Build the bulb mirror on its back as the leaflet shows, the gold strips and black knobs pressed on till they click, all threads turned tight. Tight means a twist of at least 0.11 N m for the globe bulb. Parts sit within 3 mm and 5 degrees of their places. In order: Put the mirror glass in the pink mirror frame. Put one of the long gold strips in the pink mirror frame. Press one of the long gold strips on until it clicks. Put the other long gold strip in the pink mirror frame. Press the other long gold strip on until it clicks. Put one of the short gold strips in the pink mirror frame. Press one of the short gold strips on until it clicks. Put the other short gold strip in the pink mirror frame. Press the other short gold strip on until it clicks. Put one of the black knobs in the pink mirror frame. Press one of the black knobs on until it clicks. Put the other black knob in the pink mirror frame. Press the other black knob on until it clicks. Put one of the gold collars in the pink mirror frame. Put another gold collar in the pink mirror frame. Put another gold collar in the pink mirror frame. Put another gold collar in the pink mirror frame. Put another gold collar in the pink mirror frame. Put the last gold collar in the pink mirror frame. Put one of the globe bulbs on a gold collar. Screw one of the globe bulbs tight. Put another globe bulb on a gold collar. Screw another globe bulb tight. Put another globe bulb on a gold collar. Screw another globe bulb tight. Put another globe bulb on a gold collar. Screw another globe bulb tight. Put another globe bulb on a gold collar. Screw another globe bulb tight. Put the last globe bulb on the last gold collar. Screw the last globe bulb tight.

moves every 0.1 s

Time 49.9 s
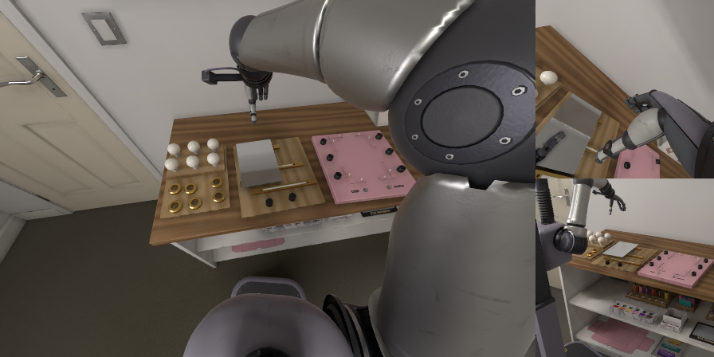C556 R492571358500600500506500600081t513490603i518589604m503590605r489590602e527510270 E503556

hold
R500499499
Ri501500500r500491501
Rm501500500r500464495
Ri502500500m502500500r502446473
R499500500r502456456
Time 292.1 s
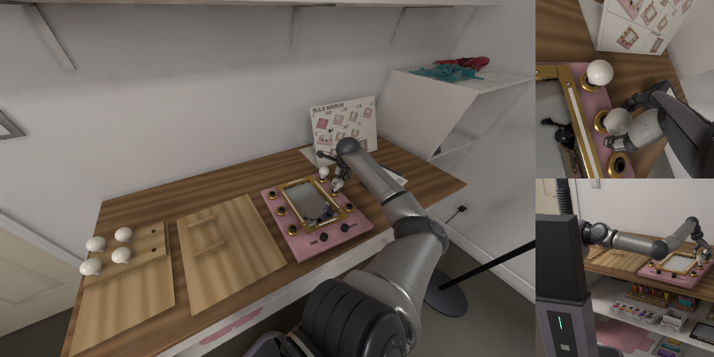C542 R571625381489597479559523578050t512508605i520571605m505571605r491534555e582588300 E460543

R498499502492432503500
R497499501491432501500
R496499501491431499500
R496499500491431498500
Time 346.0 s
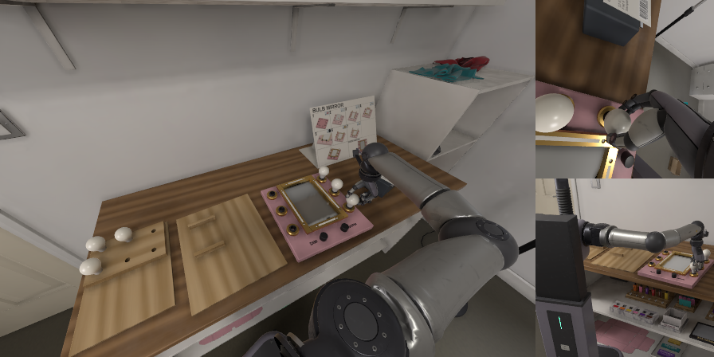C542 R581627361453588506584547474039t511513605i520565605m506565606r492536547e590572288 E460543

R495499495500573500500
R495499495500565500500t507514498m499491498
R495499496499554500500
R495499497499536500500
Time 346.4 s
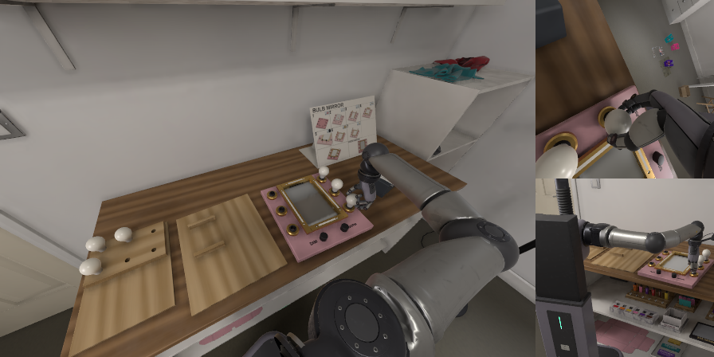C542 R581627360469588535548547426039t510513604i521564605m505565606r492536547e590573288 E460543

hold
Rt509514498
hold
hold
hold
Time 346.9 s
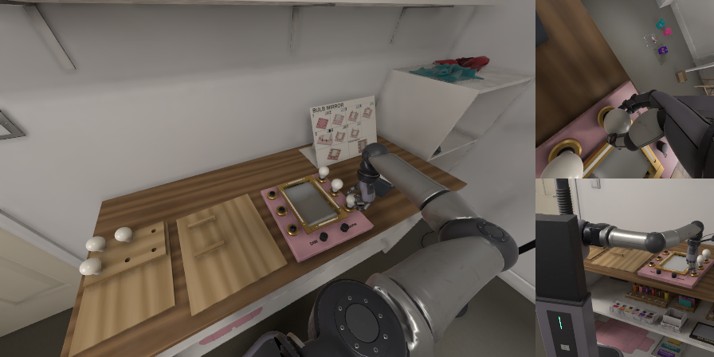C542 R580627360473588538540547421039t511513604i521565605m505565606r492536547e590573288 E460543

R498499501500502501500t505507499i499496499m500496499
Rt499500500i500499500m500500501
R498499500500503501500t499498500i500501500m500501500
R498498500500501500500t499497500i500503500m500502500
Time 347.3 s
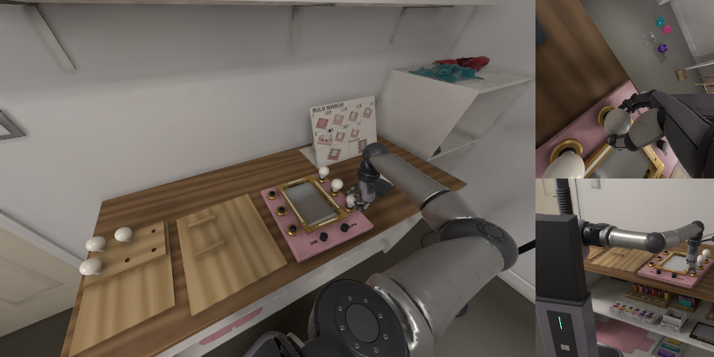C542 R580626360473588539538547420042t510512604i521566606m505567606r492536547e590573288 E460543

R499496500500493500500t500496500i500504500m500503499
R500493499500483500500t501496500i499505500m500504499r500499502
R501489499499474500500t502497500i499503500r500499504
R502486498500468500500t502499500i499501500r500499504
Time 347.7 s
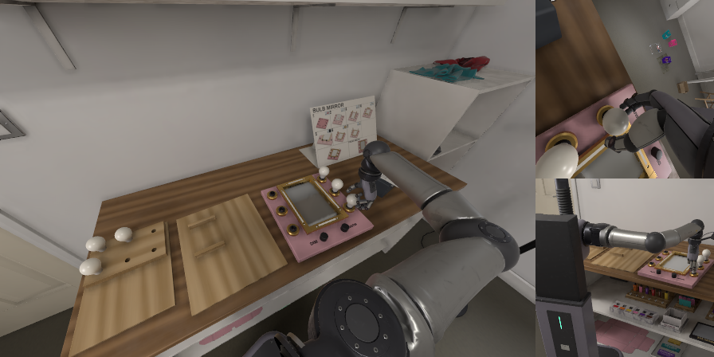C542 R581624360466588533552547429050t511508604i520571605m505571605r492535550e590573288 E460543

R503484498500465500500t502500500r500499505
R503484498500463500500r500499504
R503484498500463500500r500499503
R502484499500465500500r500500502
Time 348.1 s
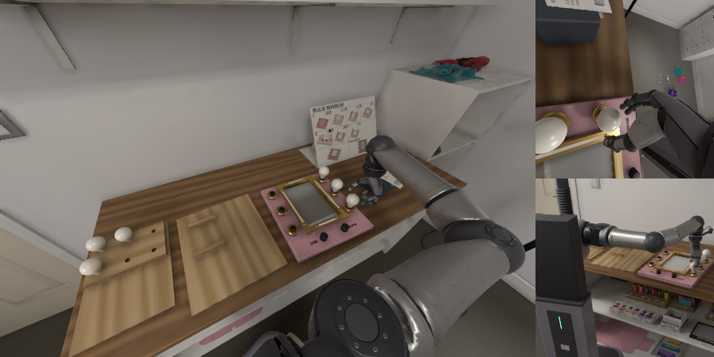C542 R581619359455588516576547456050t512508604i520571606m505571605r492533554e591572287 E460543

R501483499500470500500
R501482499500477500500
R500482499500485500500
R500484499
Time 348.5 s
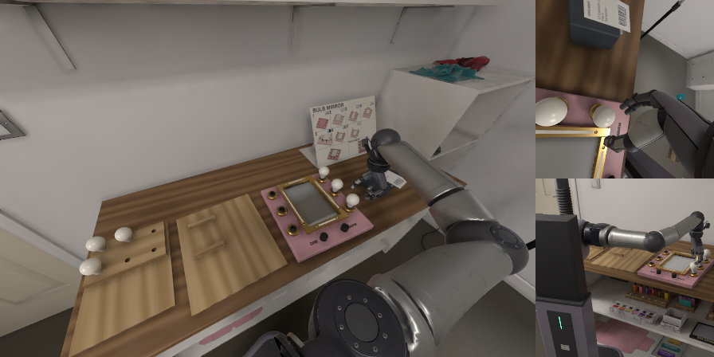C542 R582614358453588505585547476050t512508604i520571606m505571605r492534555e591571286 E460543

R499488500
R499491500
hold
hold
